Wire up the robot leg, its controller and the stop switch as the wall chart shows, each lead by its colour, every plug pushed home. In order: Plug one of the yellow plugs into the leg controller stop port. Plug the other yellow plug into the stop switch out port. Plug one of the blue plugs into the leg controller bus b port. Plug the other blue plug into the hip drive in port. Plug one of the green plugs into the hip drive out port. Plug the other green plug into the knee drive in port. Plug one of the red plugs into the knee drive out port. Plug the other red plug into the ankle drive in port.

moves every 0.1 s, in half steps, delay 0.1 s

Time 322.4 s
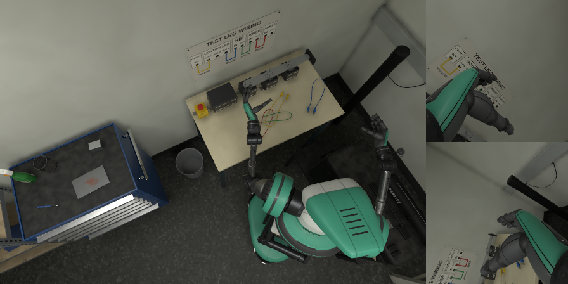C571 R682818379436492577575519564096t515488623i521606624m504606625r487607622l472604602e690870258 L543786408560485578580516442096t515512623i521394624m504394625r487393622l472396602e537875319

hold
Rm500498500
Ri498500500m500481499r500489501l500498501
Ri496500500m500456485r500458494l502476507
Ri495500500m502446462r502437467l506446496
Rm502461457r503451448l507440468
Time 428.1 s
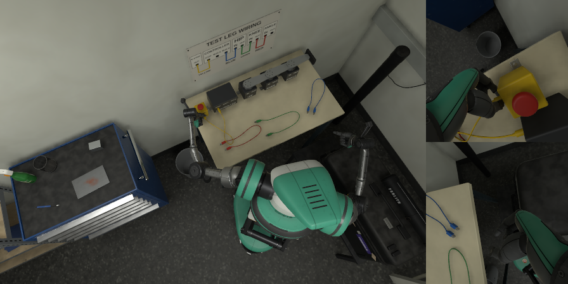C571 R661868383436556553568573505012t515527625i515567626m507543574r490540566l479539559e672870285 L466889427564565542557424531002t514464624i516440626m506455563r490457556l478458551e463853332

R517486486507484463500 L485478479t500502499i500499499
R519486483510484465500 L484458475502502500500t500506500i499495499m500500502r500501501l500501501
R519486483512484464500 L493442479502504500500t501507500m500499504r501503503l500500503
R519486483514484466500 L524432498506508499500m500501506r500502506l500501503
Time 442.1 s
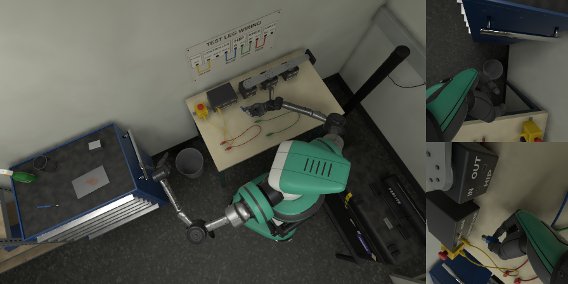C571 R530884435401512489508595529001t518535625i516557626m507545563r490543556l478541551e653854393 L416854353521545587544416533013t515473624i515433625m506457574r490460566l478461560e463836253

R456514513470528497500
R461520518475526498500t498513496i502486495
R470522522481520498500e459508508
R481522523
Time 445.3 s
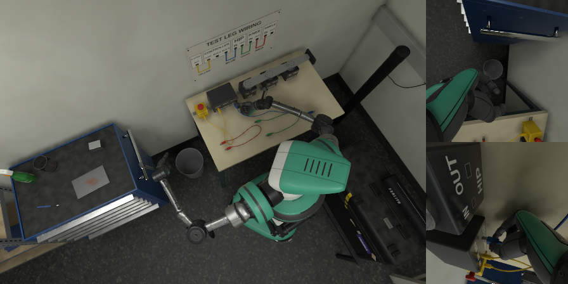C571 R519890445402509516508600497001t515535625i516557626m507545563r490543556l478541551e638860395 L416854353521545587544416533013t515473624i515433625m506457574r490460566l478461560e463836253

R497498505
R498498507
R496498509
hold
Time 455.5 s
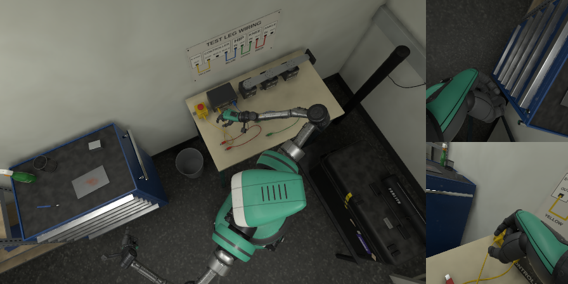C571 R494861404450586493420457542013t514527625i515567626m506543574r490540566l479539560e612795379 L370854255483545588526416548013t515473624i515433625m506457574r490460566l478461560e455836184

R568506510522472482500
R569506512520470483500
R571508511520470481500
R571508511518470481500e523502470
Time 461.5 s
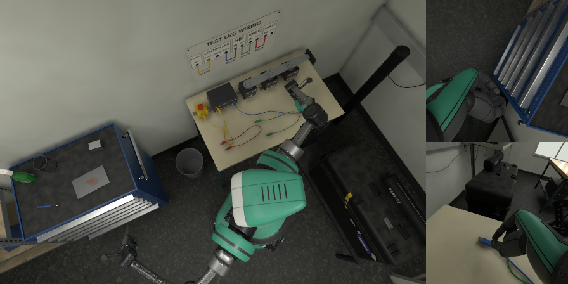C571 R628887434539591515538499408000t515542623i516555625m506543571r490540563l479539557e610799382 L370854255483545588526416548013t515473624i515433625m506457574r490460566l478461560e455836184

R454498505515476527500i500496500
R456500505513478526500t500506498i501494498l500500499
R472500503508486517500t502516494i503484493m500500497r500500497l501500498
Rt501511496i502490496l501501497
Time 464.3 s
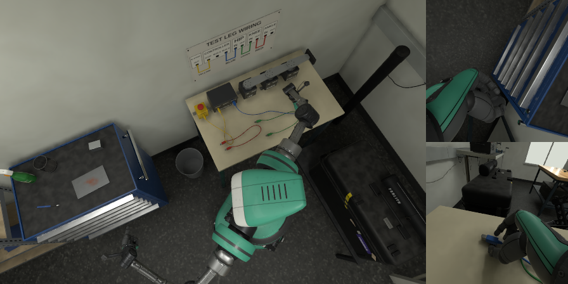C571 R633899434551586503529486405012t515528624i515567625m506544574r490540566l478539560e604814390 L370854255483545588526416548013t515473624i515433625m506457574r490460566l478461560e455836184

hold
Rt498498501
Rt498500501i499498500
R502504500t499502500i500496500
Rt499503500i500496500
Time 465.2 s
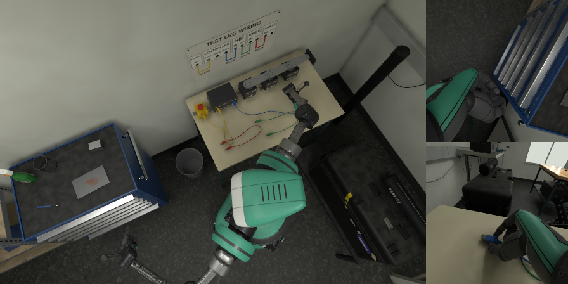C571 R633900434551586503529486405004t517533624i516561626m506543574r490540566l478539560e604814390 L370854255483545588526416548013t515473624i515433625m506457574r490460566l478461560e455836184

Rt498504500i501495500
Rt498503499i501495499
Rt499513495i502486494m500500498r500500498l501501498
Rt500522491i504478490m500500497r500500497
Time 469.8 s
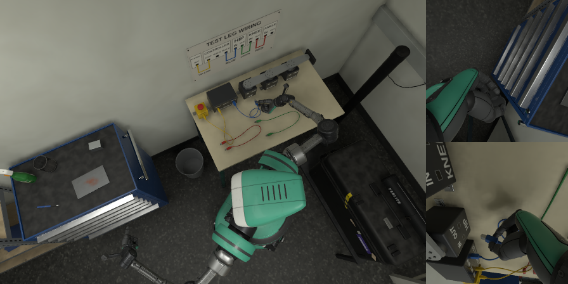C571 R550886447405520522519598493001t518535624i516558625m507545563r490543556l478542551e626815368 L370854255483545588526416548013t515473624i515433625m506457574r490460566l478461560e455836184

R466526531512482524500t501517494i503483493e471554534 Le502502500
R476524529508490515500t501519493i503481493
R487518524t502521491i504479491
R497512511t502523490i505476489
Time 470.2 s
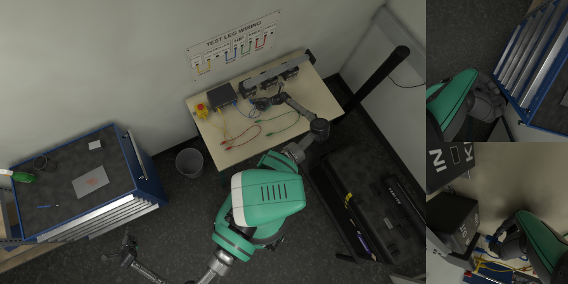C571 R543890452401502511503600502001t518536624i516558625m507545563r490543556l478542551e620825375 L370853255483545588526416548013t515473624i515433625m506457574r490460566l478461560e455836184

R499504504t501516494i503482493m500500499
Rt500509497i502489496
R500500500t499509497
R500498500502500500500
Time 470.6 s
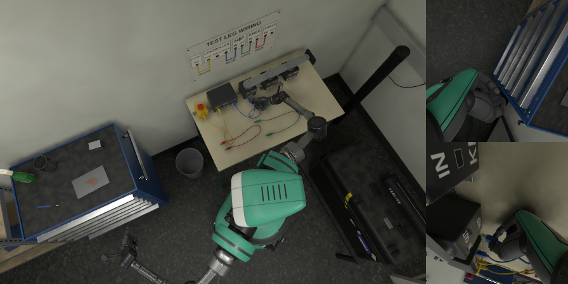C571 R543891454401503511503600502001t518536624i516558625m507545562r490543556l478542551e618826377 L370854255483545588526416548013t515473624i515433625m506457574r490460566l478461560e455836184

R499496502504500499500
R499494506508500498500
R498492507510502498500
R498492507510502498500
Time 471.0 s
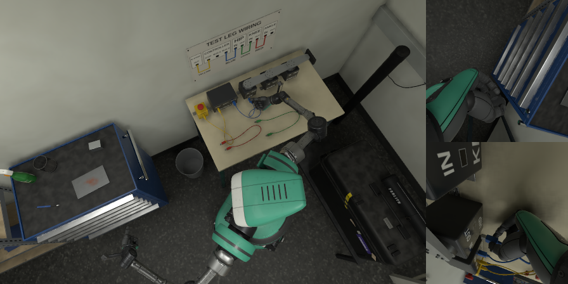C571 R542891454401503511503600505001t518535624i516558625m507545562r490543556l478542551e619825376 L370854255483545588526416548013t515473624i515433625m506457574r490460566l478461560e455836184

R497494505
R500496502504500499500
hold
R500500500
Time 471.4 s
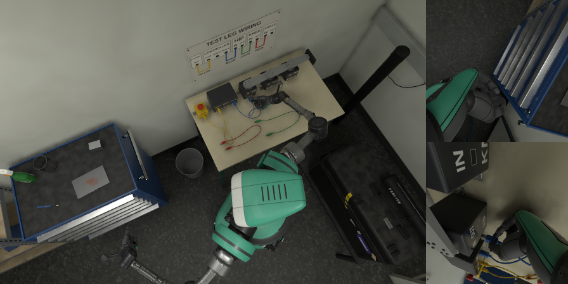C571 R542890456401503512505599510001t518535624i516558625m507545562r490543556l478542551e619825376 L370854255483545588526416548013t515473624i515433625m506457574r490460566l478461560e455836184

R498500500498500500500
R499500502496502501500
R499498506494502499500
hold
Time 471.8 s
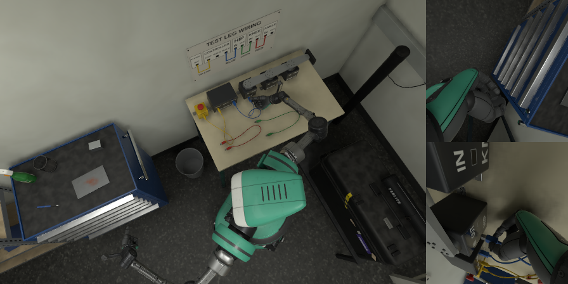C571 R542890456401503513504600509001t518535624i516558625m507545562r490543556l478542551e619825376 L370854255483545588526416548013t515473624i515433625m506457574r490460566l478461560e455836184

R499500504
R498500507
R496498509
hold
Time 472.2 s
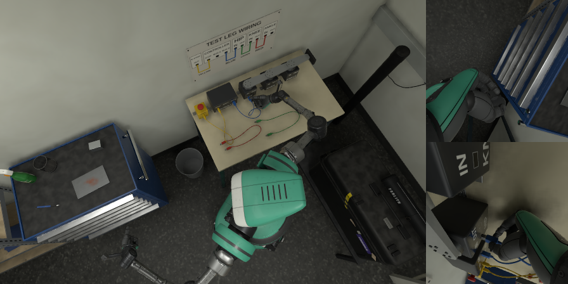C571 R542890457401504513505600507001t518535624i516558625m507545562r490543556l478542551e618825377 L370854255483545588526416548013t515473624i515433625m506457574r490460566l478461560e455836184

R499500504
Rt501513496i502486495m500500501
Rt502515495i503484494
Rt502518494i503481493
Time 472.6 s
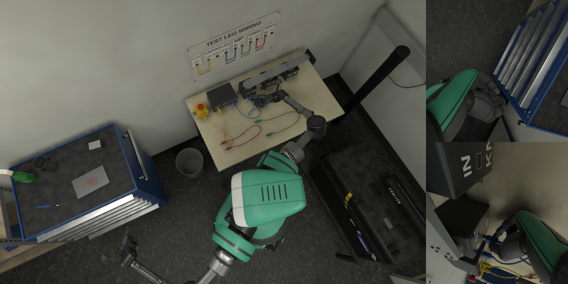C571 R542890458401504513505600507001t517535624i516558625m507545562r490543556l478542551e617825378 L370854255483545588526416548013t515473624i515433625m506457574r490460566l478461560e455836184

Rt503523490i505476489
R495496505t504531485i507468483
R492492510
R489492515t504531485i507467483
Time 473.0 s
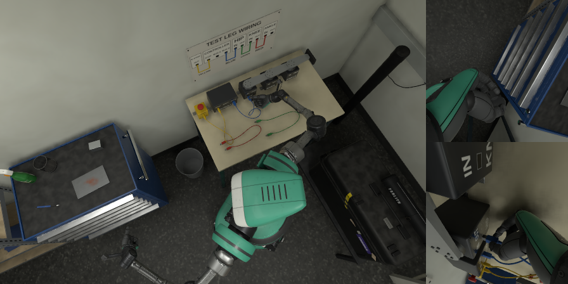C571 R541890458401504513505600507000t517537624i516558625m507545563r490543556l478542551e617825378 L370854255483545588526416548013t515473624i515433625m506457574r490460566l478461560e455836184

R488492517i507467482
R488492517
R488490517
R486488520
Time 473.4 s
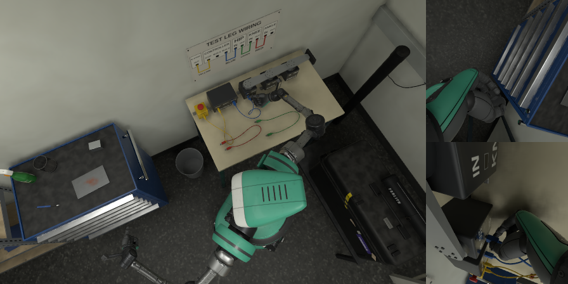C571 R541889459401505513506600506000t517537623i516558625m507545563r490543556l478542551e616824380 L370853255483545588526416548013t515473624i515433625m506457574r490460566l478461560e455837184

R485488522t503530485
hold
hold
hold
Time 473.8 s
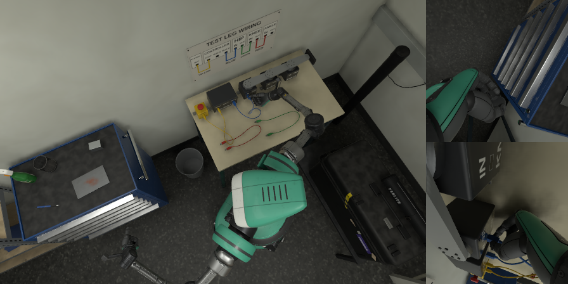C571 R540889460401505512506600506000t516539623i516560626m507545563r490543556l478542551e615824381 L370853255483545588526416548013t515473624i515433625m506457574r490460566l478461560e455836184

hold
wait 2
R487488515e491486513
Re489478513
R489488515e489476515
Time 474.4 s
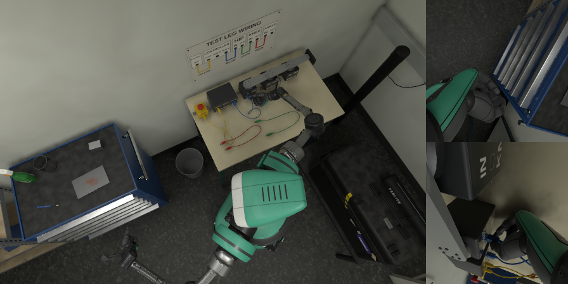C571 R540889460401505512506600506000t515539623i515560626m507545563r490543556l478542551e614823381 L370853255482545588526416548013t515473624i515433625m506457574r490460566l478461560e455837184

Re489480515
R489488515e486482512 Le500500500
Re488486509
R489488515e488484511 Le498498500
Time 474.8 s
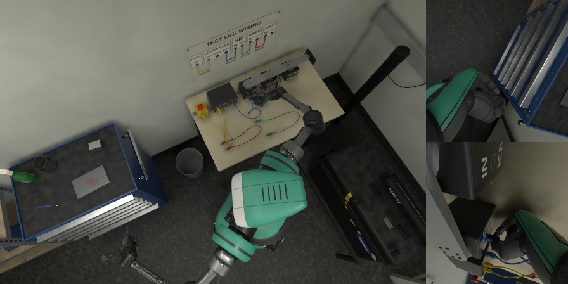C571 R540889460401505512506600505000t515540622i515561626m507545563r490543556l478542551e612819383 L370853255482545588526416548013t515473624i515433625m506457574r490460566l478461560e455836184

Re486484510
R489488515
Re487488507
hold
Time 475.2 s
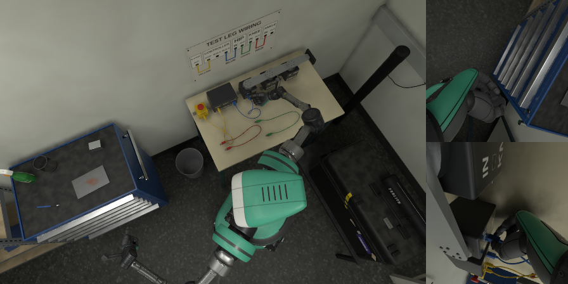C571 R540889460401506512506600505000t515540622i515561626m507545563r490543556l478542551e611816385 L370854255483545588526416548013t515473624i515433625m506457574r490460566l478461560e455836184

R489486515e486484510 Le498498500
R491488513t502517493i504476491e489486507
R497494505t501502499i501495499
R502498500t500499500i500501500
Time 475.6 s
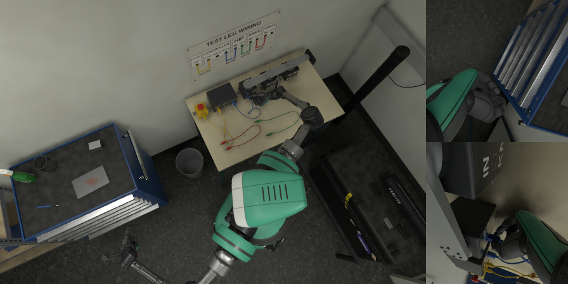C571 R540889460401506512506600505000t514541622i515562626m507545563r490543556l478542551e609813386 L370854255483545588526416548013t515473624i515433625m506457574r490460566l478461560e455836184

R502500500t500498500
R508498500502500501500t500498500i500500499
R525496500t501498500i500501499
R541486500t501492501i500504499m500499503r500498502l500499502
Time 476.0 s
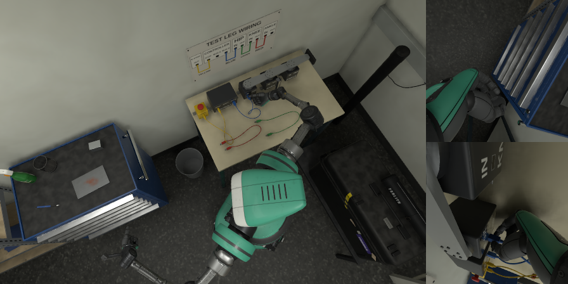C571 R540889460401504513505600506002t514538622i515565626m507545563r490543556l478542551e609812386 L370854255482545588526416548013t515473624i515433625m506457574r490460566l478461560e455836184

R549462500503500497500t500491501m500498504r500497504l501497503
R544444495506498490500i500501500m499499507r500498507l501498505
R528432489511496479500t500496501i500499500m499500506
R514442482518494471500i500498500m500500505r500499503l500500502
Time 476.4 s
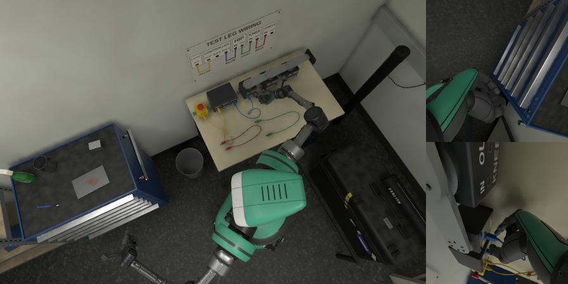C571 R549883460401507513508599509011t514530623i515569625m507543568r490540560l479539554e613807382 L370854255483545588526416548013t515473624i515433625m506457574r490460566l478461560e455836184

R509464477521494468500t501498501r500500502l500500502
R510486473521494468500m500500502r500500502
R511496470523492470500m500500502r500500502l500500502
R513498468523488470500r500500502l500500502
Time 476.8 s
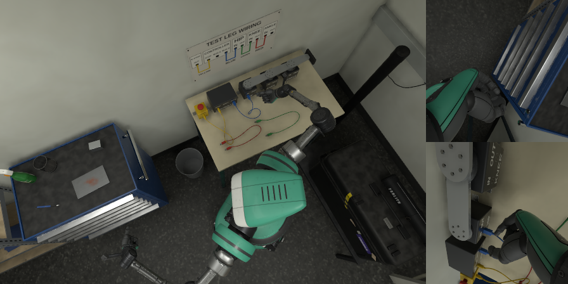C571 R552875456404526512528593522013t515527624i515567626m507543572r490540564l479539558e616795375 L370854255483545588526416548013t515473624i515433625m506457574r490460566l478461560e455836184

R514498466524488471500
R516498463524486471500
R515498461524484473500
R515500461524484473500
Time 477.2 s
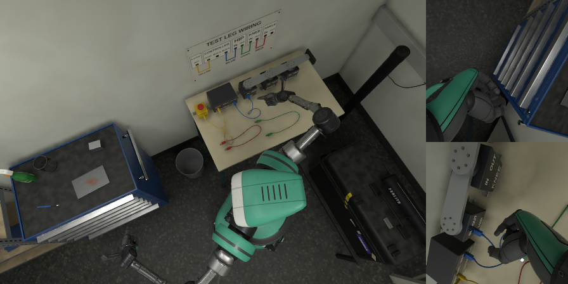C571 R555876449410543510544580541013t515527624i515567625m507543574r490540566l478539559e615785370 L370854255483545588526416548013t515473624i515433625m506457574r490460566l478461560e455836184

R513500462525482475500
R511500462523482476500
R507500463523480476500
R504500464523478478500
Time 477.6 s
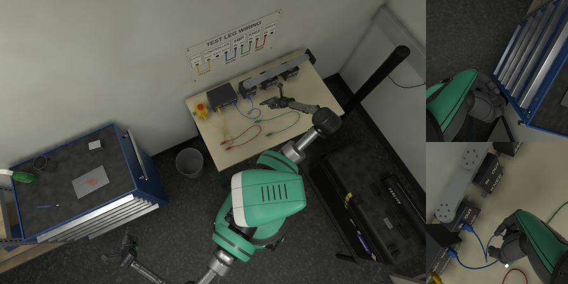C571 R559876441418557509550563559013t515527624i515567625m507543574r490540566l478539559e611775366 L370854255483545588526416548013t515473624i515433625m506457574r490460566l478461560e455836184

R498500467523476478500
R491500473524476480500
R485502479522474480500e449472512
R479502482522474482500
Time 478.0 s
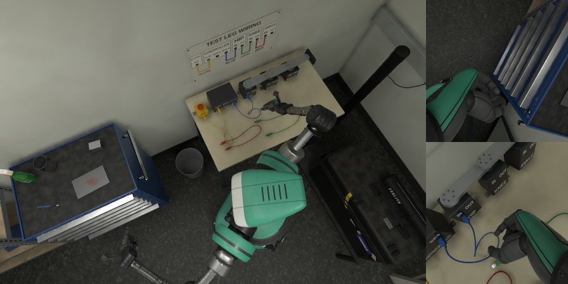C571 R559877434427568507548543577013t515527624i515567625m507543574r490540566l479539559e601766366 L370854255482545588526416548013t515473624i515433625m506457574r490460566l478461560e455836184

R477502483522472482500
R476502485521472485500e466490512
R472502488521470487500
R482502484519468487500
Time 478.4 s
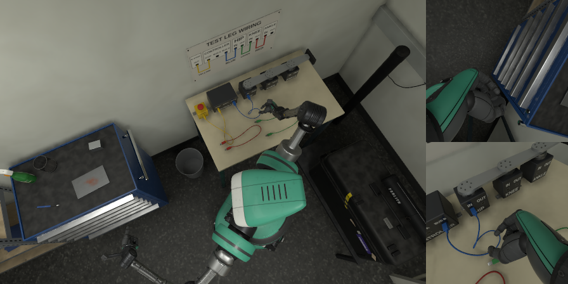C571 R554878430435576506536524590013t515527624i515567625m507543574r490540566l479539559e592762369 L370854255483545588526416548013t515473624i515433625m506457574r490460566l478461560e455836184

R510502465519468487500
R539500447519468487500
R553500438518468489500
R557502437517466492500
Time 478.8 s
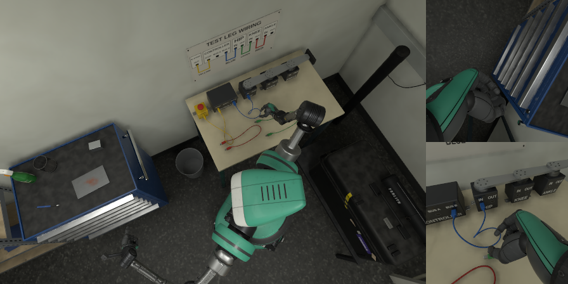C571 R556878423442581503516507598013t515527624i515567625m507543574r490540566l479539559e592761368 L370854255483545588526416548013t515473624i515433625m506457574r490460566l478461560e455836184

R556502441517466494500e522500482
R554508443515464494500e505504503
R553518446513462495500e503514520
R551528448511462495500
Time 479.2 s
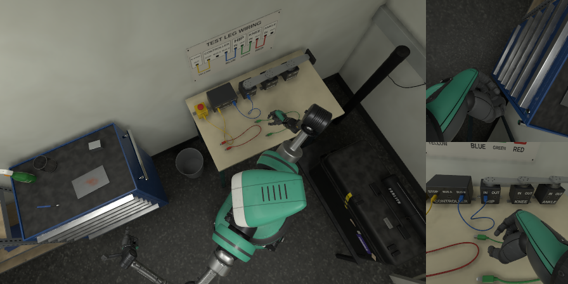C571 R567879411446584501492494600013t515527624i515567625m507543574r490540566l479539559e596761364 L370854255483545588526416548013t515473624i515433625m506457574r490460566l478461560e455836184

R550532453510462498500
R542528461508468498500
R525516477504482499500
R509504494502494500500
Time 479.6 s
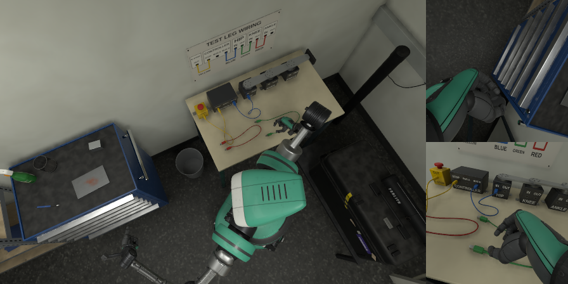C571 R577885401449586494468487594013t515527624i515567625m507543574r490540566l479539559e599768370 L370854255483545588526416548013t515473624i515433625m506457574r490460566l478461560e455836184

R500500500
hold
R491508498
R473528492
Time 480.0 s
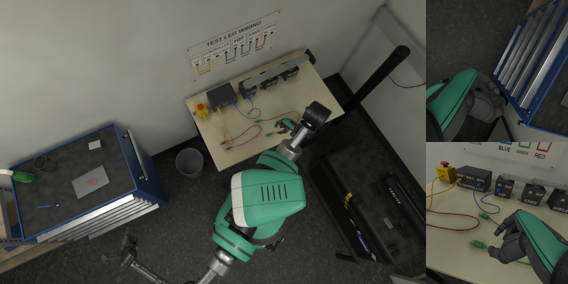C571 R578886400449586494465486593013t515527624i515567625m507543574r490540566l479539559e600769371 L370854255483545588526416548013t515473624i515433625m506457574r490460566l478461560e455836184

R458546488
R453552487500498500500
R465548490t500505500i500495500
R482534494
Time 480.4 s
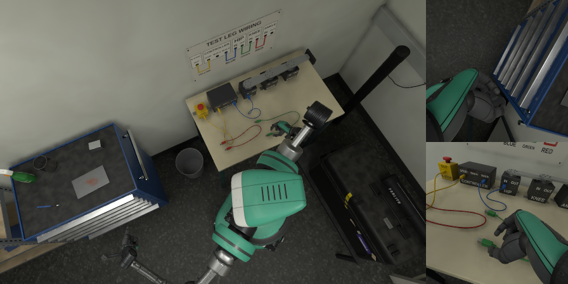C571 R571893398449586494465486593013t515527624i515567625m507543574r490540566l479539559e604775374 L370854255483545588526416548013t515473624i515433625m506457574r490460566l478461560e455836184

R496520499t500505500i501494500
R500508500t500505500i501494500
Ri501494500
Rt498504500i500494500
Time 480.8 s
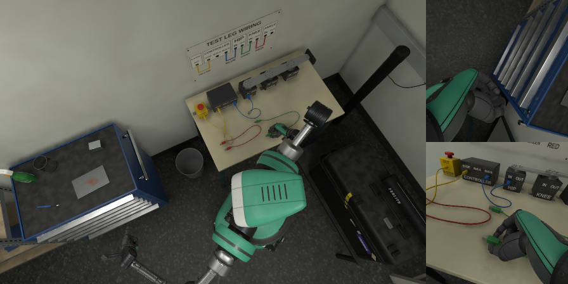C571 R569898397449586494465486592003t517533624i516560626m507543574r490540566l479539559e605779376 L370854255483545588526416548013t515473624i515433625m506457574r490460566l478461560e455836184

Rt499506498i501492497r500500499
Rt500516494i503484493m500500497r500500497l500500498
Rt501525489i505476488l501500497
Rt501526489m500500497r500500497
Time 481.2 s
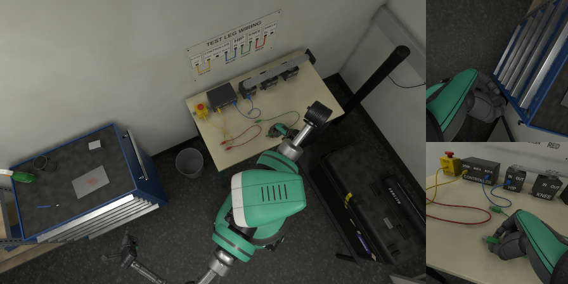C571 R569898397449586493464486592001t517534624i516557625m507543573r490540565l478539559e605779376 L370854255483545588526416548013t515473624i515433625m506457574r490460566l478461560e455836184

R500496502498502500500t501525490m500500497r500500497l501501497
R499474504497504503500m500500497r500500497
R498454507493508504500t501523491i504478490m500500497r500500497l500500498
R498442515483514508500t500516494i503485494m500500497r500500497l500500498
